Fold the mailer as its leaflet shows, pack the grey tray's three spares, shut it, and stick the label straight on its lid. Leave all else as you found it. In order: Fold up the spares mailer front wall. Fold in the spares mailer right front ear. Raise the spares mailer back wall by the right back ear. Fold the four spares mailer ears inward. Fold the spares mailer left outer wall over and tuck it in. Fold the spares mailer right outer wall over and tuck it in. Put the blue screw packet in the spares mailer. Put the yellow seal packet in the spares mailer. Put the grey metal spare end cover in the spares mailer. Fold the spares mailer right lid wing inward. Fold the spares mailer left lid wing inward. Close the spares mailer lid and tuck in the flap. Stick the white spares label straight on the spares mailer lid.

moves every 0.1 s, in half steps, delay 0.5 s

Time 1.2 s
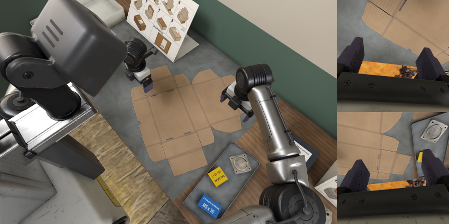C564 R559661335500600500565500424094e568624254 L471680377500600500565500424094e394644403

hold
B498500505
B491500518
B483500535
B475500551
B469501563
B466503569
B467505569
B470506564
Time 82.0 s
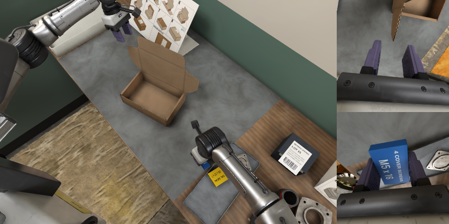C564 R531692308500600499589500546049e565622234 L456654415520596481447494415040e384625374

R452492594502536499500
R435496581502538499500e456498590 Le500502500
R421500571502538499500e453498582
R416500567500538500500e450504579
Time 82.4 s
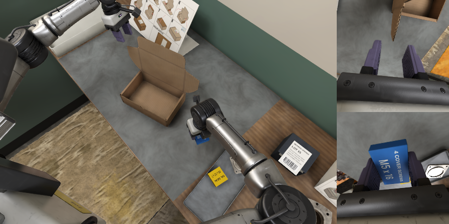C564 R528689331500600500597501525049e560621256 L456654416520596481447494415040e383625374

R414502563500538500500e444506578
R414502563500540500500e439504577
R414500563500540500500e434502572 L500500500
R414502563500538500500
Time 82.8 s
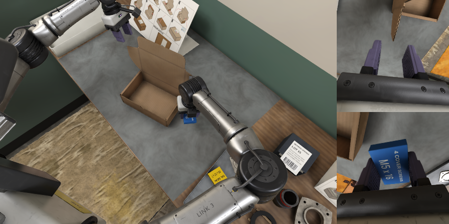C564 R516688346500600500600500502049e551621275 L456654416520596481447494415040e384625374

R418506561502536499500
R423518558503534501500
R442546544501526502500
R466574525500516500500
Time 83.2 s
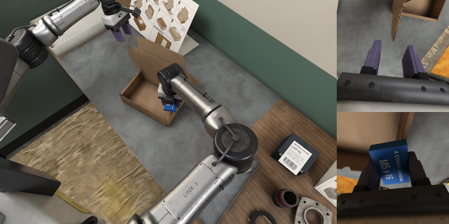C564 R499688360500600499596500473049e538623291 L456654416520596481447494415040e384625374

R487590510500508500500e471548513
R497588502
R503572501
R500554500
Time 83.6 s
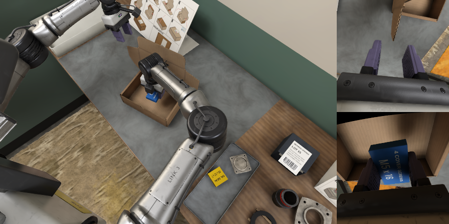C564 R482695372500600500587500450049e524627303 L456654416520596481447495415040e384625374

R500528500
hold
hold
hold
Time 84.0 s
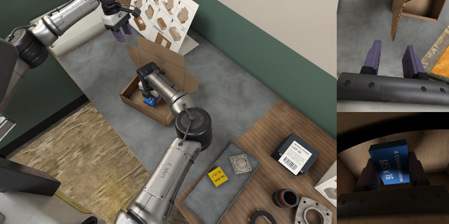C564 R481711373499600500585500448049e518637305 L456654416520596481447494415040e384625374

hold
R500500500500500500516
hold
hold
hold
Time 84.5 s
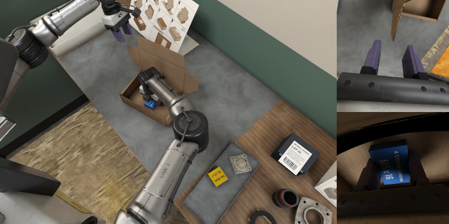C564 R481714373500600500586500448049e518640305 L456654416520596481447494415040e384625374

hold
hold
R500492500
R500454500
R502412499e521444497
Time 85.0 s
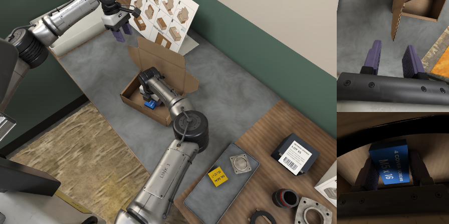C564 R481714373500600500586500448065e518640305 L456654416520596481447494415040e384625374

R504392500e523434496
R509398495500498500500e522436494
R525422480500490500500
R547448462500484500500
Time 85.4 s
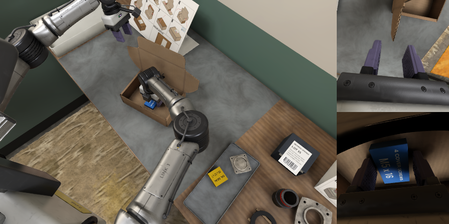C564 R481710373500600500586500448065e518638305 L456654415520596481447494415040e384625374

R573480447499478498500
R586500437499474498500
R590512432498470501500e574498430 Le500500500
R590514432498470501500e571494424
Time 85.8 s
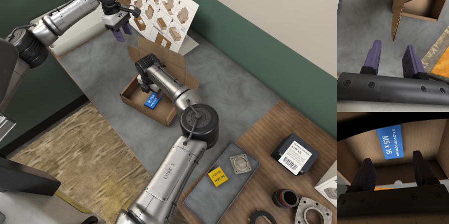C564 R485689370500600501588501452065e524625303 L456654416520596481447495415040e384625374

R589510435500470500500
R589510435500472500500
R588512433500472500500
R585512428500472500500
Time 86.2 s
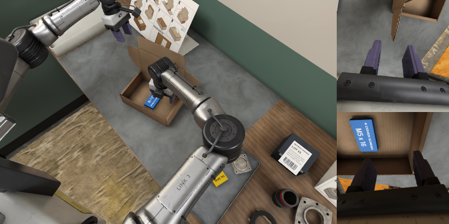C564 R500688359500600500595500467065e539623290 L456654416520596481447495415040e384625374

R576512421499472498500e545496415
R567512413499472498500e541492410
R554512404500472500500
R547514399498474501500
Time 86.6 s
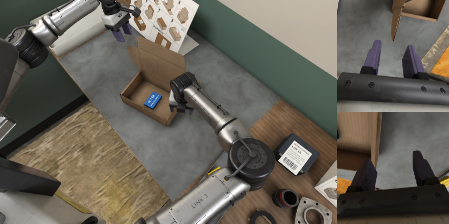C564 R518690345500600501599500488065e552623273 L456654416520596481447495415040e383625374

R543516397498474501500
R541516398500476500500
R541514398500476500500
R541514398499474498500
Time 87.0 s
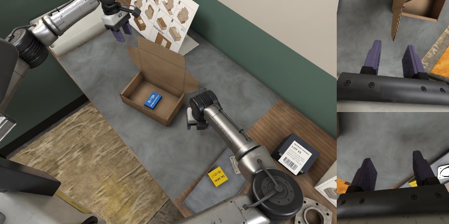C564 R532693327500600501600500508065e561623254 L456654416520596481447495415040e384625374

R543514397499474498500e501498392
R543514397500474500500
R543512397498476501500
R540514404498476501500
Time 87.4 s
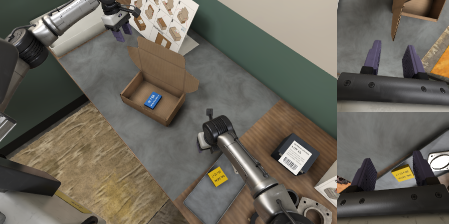C564 R541696306500600501596500526065e565624231 L456654416520596481447495415040e384625374

R524510439
R508504479500494500500
hold
hold
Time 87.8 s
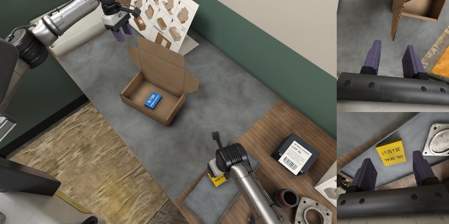C564 R550698284500600500590500544065e563624208 L456654416520596481447495415040e384625374

hold
hold
R487520524500500500512
R475540548
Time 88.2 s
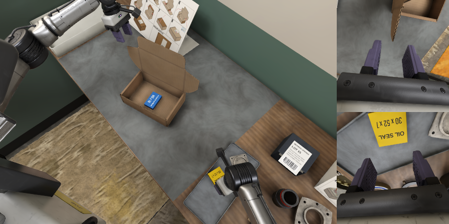C564 R553700277500600500586500550065e561625200 L456654416520596481447495415040e384625374

R475548548
R483544529500502500500
R492540510
R498536501
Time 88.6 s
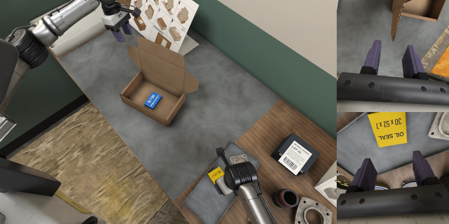C564 R551702279500600500586500550065e562625202 L456654415520596481447494415040e384625374

R501522502e501502513
R501508502
hold
hold
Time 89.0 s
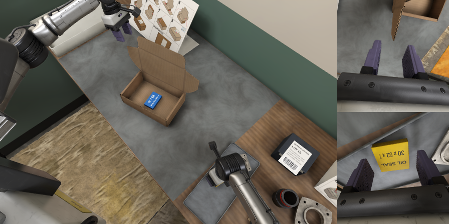C564 R548710285500600500587500550077e564628213 L456654416520596481447494415040e384625374

hold
hold
R500500500500500500478
hold
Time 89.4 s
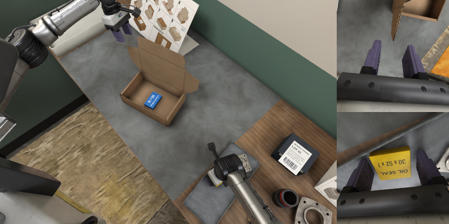C564 R548713285500600500587500549077e564628215 L456654416520596481447495415040e384625374

hold
hold
hold
hold
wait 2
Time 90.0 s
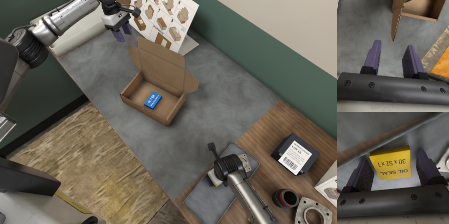C564 R548713285500600500587500549063e564628215 L456654416520596481447494415040e384625374

R499458503
R498420508
R490414530500496500500
R477436556500492500500
R466456583500488500500
R463470594500486500500e504484603
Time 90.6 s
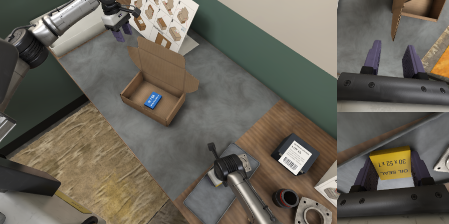C564 R548713285500600500587500549057e564628214 L456654416520596481447494415040e384625374

R461480598500486500500
R462480600500486500500
R460480601500486500500
R460480601500486500500
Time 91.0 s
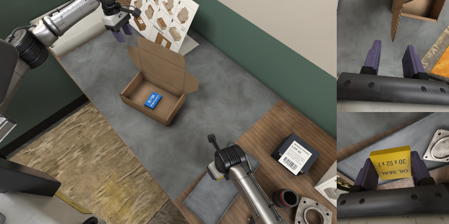C564 R545697293500600500585500553057e565624221 L456654415520596481447494415040e384625374

R459480599500486500500e474490597
R455482597502486499500e466488599
R445486591502486499500
R434492584500484500500
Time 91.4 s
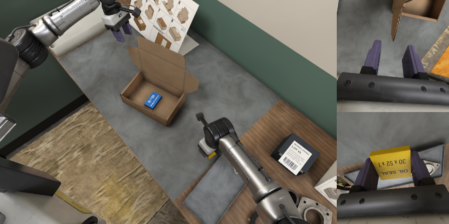C564 R537692313500600500579500561057e563622243 L456654415520596481447494415040e384625374

R423496574500482500500
R417500568500482500500
R415502565502482499500e445502580
R413504564503482501500e441502577
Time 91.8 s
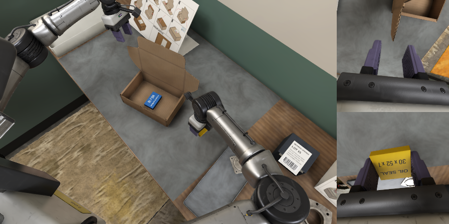C564 R527688336500600500572500570057e557620264 L456654416520596481447494415040e384625374

R418510561501482502500e439508574
R425522554500484500500
R448550538500488500500
R471576522
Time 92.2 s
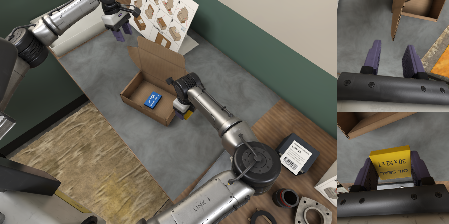C564 R513688350500600499563501577057e547621281 L456654416520596481447494415040e384625374

R492590507
R498584501
R502568499502500499500e489534504
R502550499
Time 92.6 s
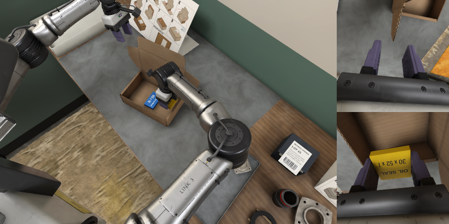C564 R496691362500600500553500585057e535625294 L456654416520596481447495415040e384625374

R501524502
R500510500
hold
hold
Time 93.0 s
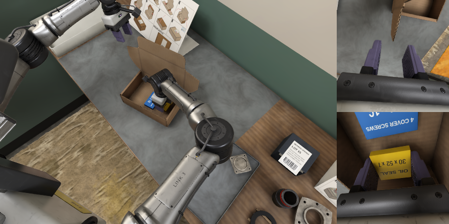C564 R494709364500600500552501585057e531635297 L456654416520596481447494415040e384625374

R502500499500500500516
hold
hold
hold
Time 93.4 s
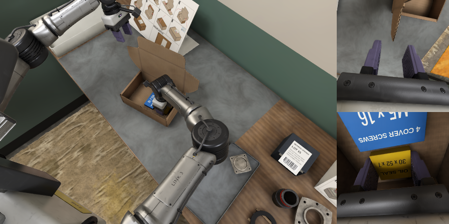C564 R494714364500600500552500585057e530637297 L456654416520596481447495415040e384625374

hold
hold
R500476500
R500434500
R501400502
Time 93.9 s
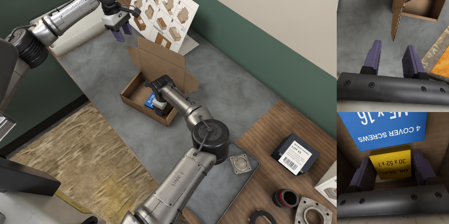C564 R494714363500600500552500585073e530637297 L456654416520596481447494415040e384625374

R503394501e516436492
R514410489498506501500e523442484
R533434473498516501500
R555464455500526500500
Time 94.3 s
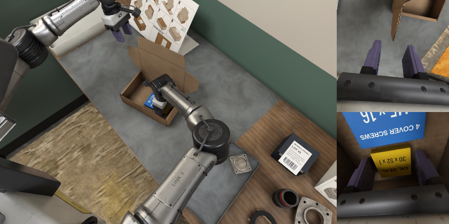C564 R494705363500600500552500585073e532634296 L456654415520596481447494415040e384625374

R572490445500532500500
R581510440500536500500
R581514437498538501500e554498428
R581514437498538501500e548496429
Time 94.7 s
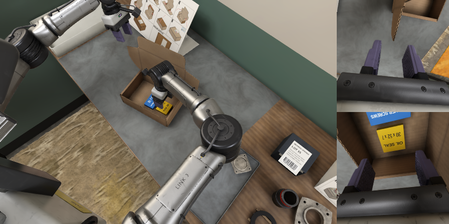C564 R497689361500600500556500583073e537623292 L456654416520596481447495415040e384626374

R583514436500538500500e547498423
R583516432500536500500e543504420
R580512427500532500500e539502418
R577514426499530498500e536504416
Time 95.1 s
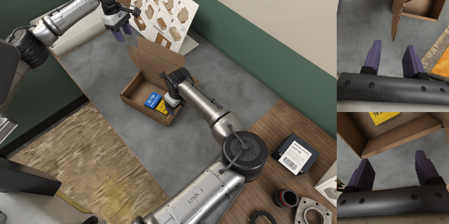C564 R513689349500600500575500566073e549622278 L456654416520596481447494415040e384625374

R576514424499528498500e533504410
R574514421498526501500e527506409
R573512419500526500500e523502409
R574512421500526500500e516504411
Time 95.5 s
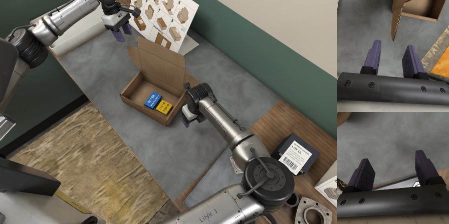C564 R530692335500600500589500545073e558622262 L456654415520596481447494415040e383625374

R574512421500526500500e513500413
R574512421500526500500
R574512421500526500500
R574514421500526500500
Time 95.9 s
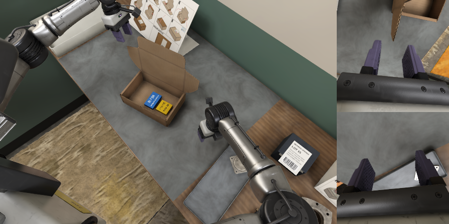C564 R545694318500600500597500526073e563622243 L456654416520596481447495415040e383625374

R574512421500526500500
R558510437498520501500
R530504468
R506500494499502498500
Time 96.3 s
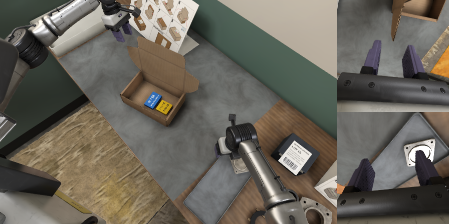C564 R562697300500600500600500505073e565623225 L456654416520596481447495415040e384625374

hold
hold
hold
R505522527500500500504
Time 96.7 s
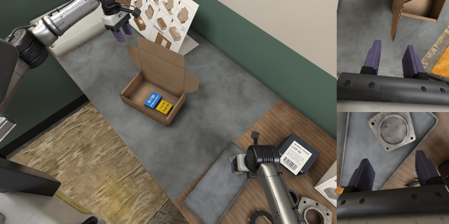C564 R572699289499600500600501494073e564624213 L456654415520596481447494415040e384625374

R509542553
R508550551
R504542530e500512539
R502540508e500506528
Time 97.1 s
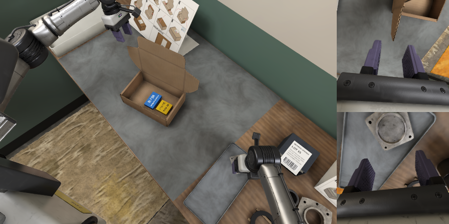C564 R572699289500600500600500494073e564624213 L456654415520596481447494415040e384625374

R501536502e500508519
R500522500
R500506500
hold
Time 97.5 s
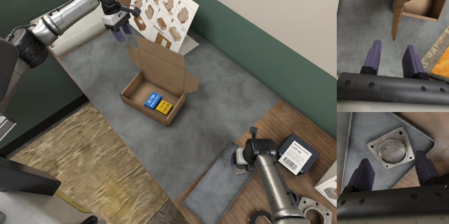C564 R573709298500600500600500494077e565627224 L456654416520596481447495415040e384625374

hold
hold
hold
R500502500500500500473
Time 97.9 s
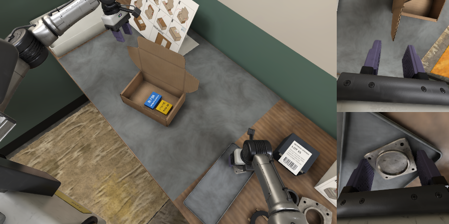C564 R573712298500600500600500494077e565628226 L456654416520596481447495415040e384625374

hold
hold
hold
hold
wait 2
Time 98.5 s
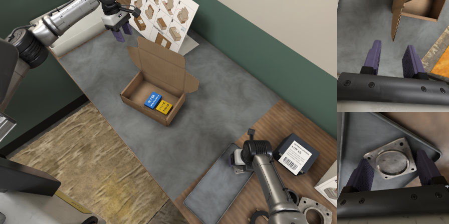C564 R573712298500600500600500494074e565629226 L456654416520596481447494415040e384625374

hold
R500500500500500500491
hold
hold
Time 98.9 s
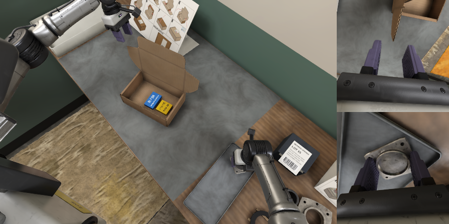C564 R574713298500600500600500494057e565629226 L456654416520596481447495415040e384625374

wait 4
R497458502
R492420507500498500500
R477412523500492500500
R455432541500486500500
R431456560500482500500e500482547
R421472571500480500500e497484565
R418482573500480500500e493490574
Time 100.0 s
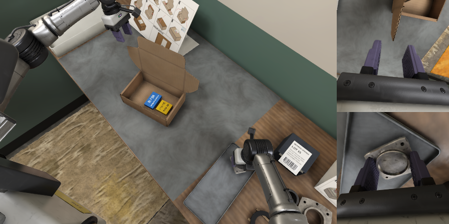C564 R573705298500600500600500494057e565626224 L456654416520596481447494415040e384625374

R418480573501478502500e490492573
R417480571501478502500e486494578
R418480570500478500500e483492580
R418482570500480500500e476490584
